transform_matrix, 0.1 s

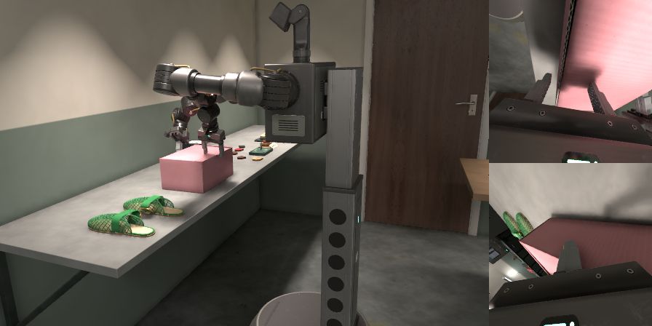R 667 -76 121, -25 58 -78, 1 -80 -60, 0. L 465 -50 145, 14 -38 -91, 99 1 15, 70. Base. Camera -358 1444 522, 40 -88 -24, -91 -40 -3
right matrix: 0.968 0.011 -0.250 0.667 0.158 -0.802 0.577 -0.076 -0.194 -0.598 -0.778 0.121; gripper: 0.000
left matrix: 0.049 0.988 0.144 0.465 0.926 0.009 -0.378 -0.050 -0.375 0.151 -0.915 0.145; gripper: 0.070
base: 0.000 0.000 0.000

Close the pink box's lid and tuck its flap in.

right matrix: 0.968 0.011 -0.251 0.668 0.158 -0.801 0.577 -0.076 -0.195 -0.598 -0.777 0.120
left matrix: 0.045 0.990 0.133 0.465 0.929 0.008 -0.370 -0.050 -0.368 0.140 -0.919 0.140
